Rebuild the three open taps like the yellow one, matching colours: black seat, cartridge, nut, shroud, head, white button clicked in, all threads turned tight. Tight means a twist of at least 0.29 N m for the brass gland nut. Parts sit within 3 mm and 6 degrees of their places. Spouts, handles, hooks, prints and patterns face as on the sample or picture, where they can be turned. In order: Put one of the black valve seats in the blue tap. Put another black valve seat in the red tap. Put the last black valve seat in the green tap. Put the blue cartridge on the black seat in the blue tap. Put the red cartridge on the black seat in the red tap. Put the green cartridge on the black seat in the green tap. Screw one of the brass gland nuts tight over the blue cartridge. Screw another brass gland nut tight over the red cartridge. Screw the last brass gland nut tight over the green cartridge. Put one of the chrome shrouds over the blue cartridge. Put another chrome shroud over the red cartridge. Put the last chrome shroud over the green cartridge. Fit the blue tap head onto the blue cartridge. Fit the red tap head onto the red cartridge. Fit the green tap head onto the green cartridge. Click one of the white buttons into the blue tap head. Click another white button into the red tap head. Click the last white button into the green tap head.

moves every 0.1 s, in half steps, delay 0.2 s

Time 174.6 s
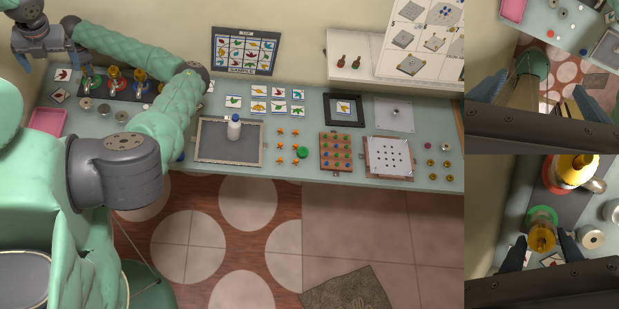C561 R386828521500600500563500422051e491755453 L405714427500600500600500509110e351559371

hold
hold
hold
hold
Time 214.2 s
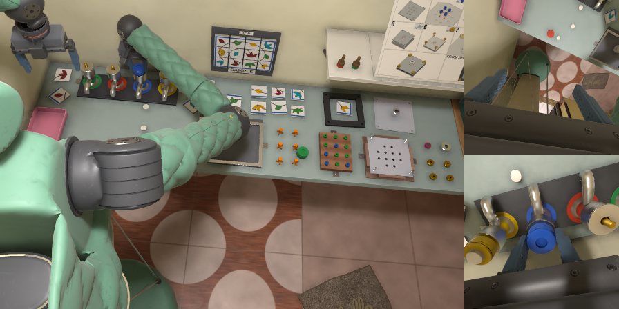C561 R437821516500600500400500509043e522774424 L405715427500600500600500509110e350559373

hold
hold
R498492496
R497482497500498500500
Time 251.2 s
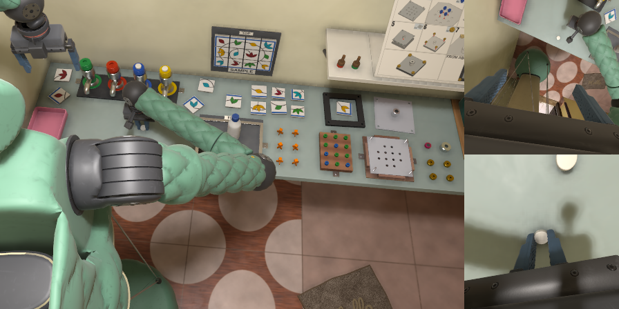C561 R442844466500600500400500508019e542785389 L405714427500600500600500509110e350559372

R474418542
R466416553
R458428565
R453440575
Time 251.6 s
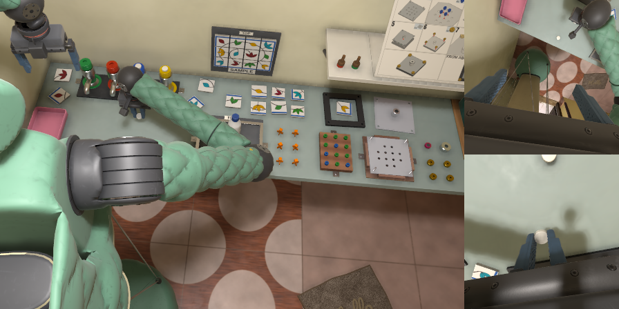C561 R438829474500600500400500508019e538783399 L405714427500600500600500509110e350559372

R449454579
R447456582
R448458583
R449456585
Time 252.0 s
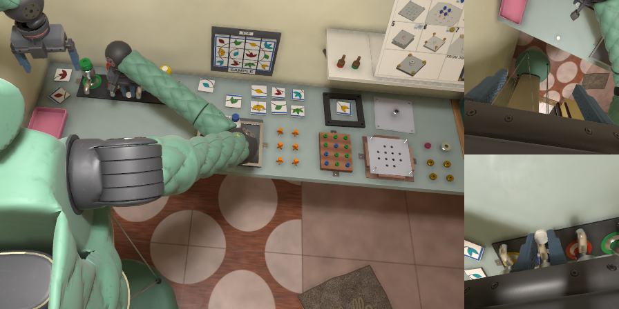C561 R428819490500600499400500508019e525782413 L405714427500600500600500509110e350558372

R449460582e432474571
R449464579
R455476570
R463488556
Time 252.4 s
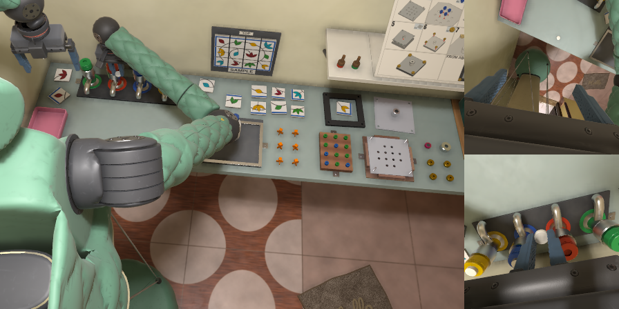C561 R418811508500600499400500508019e511778427 L405714427500600500600500509110e351558372

R474498539
R482504524
R492504511
hold
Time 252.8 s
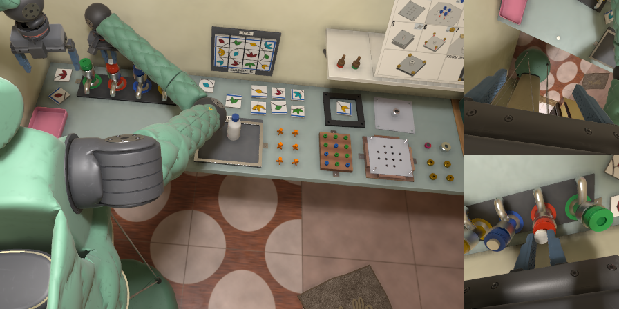C561 R412811518500600499400500508019e503775433 L405714427500600500600500509110e351558372

hold
hold
R499508499
R497516497
R497518497
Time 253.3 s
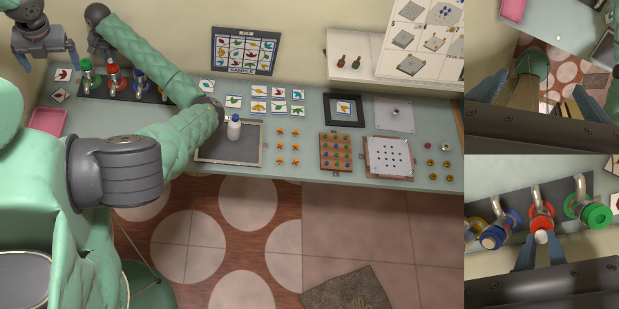C561 R412811519500600500400500508019e503775433 L405714427500600500600500509110e351558372

R499512499
R499510499
R499508499
R497508497
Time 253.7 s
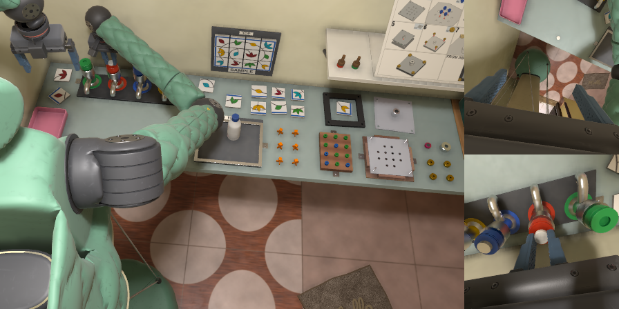C561 R412816519500600500400500508019e502777432 L405714427500600500600500509110e351558372

R498514496
R500518497
R500522497
hold
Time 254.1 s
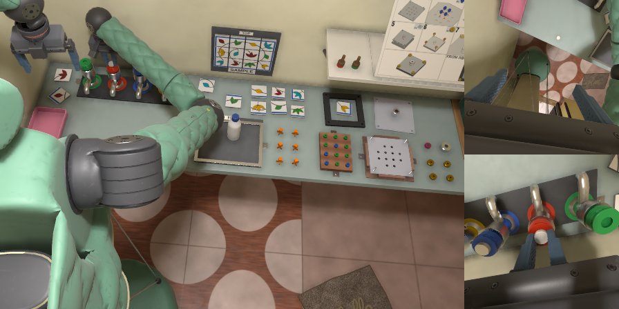C561 R411816519500600500400500508019e502777432 L405714426500600500600500509110e351558372

hold
R500512497
R500504497
R500500497
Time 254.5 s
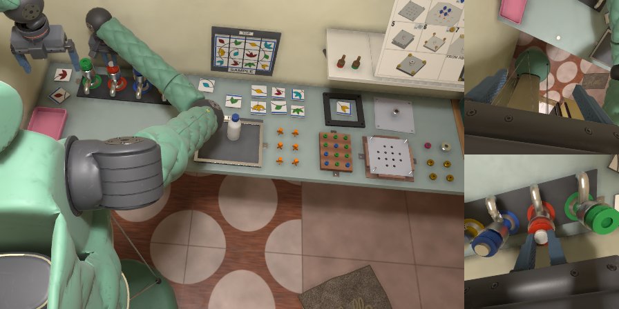C561 R411816519499600500400499508019e502777432 L405714427500600500600500509110e351559373

R500498497501500499515
hold
hold
R498494496
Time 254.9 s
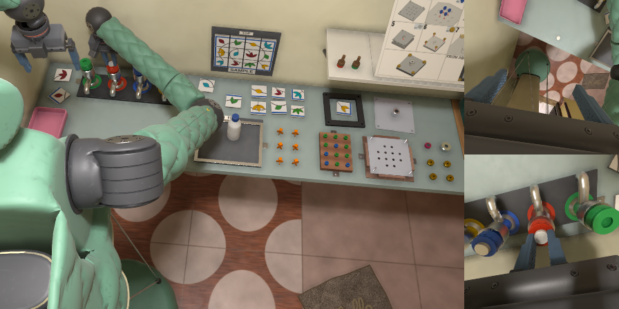C561 R412817519500600500400500508034e502777432 L405714427500600500600500509110e351558372

hold
R498484493
R500474489
R504472470
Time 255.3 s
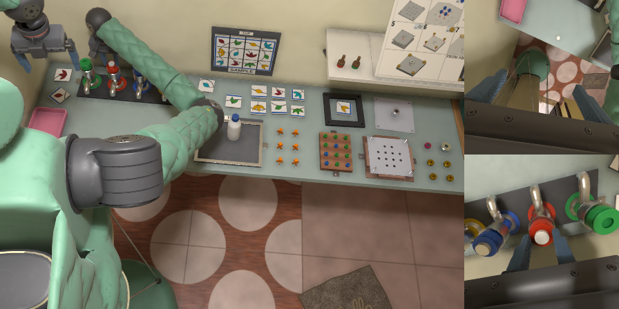C561 R412816518500600500400500508034e502777432 L405714427500600500600500509110e351558372

R509480447e525506485
R514492422e538514469
R519502408e544522457
R520516398e546526447
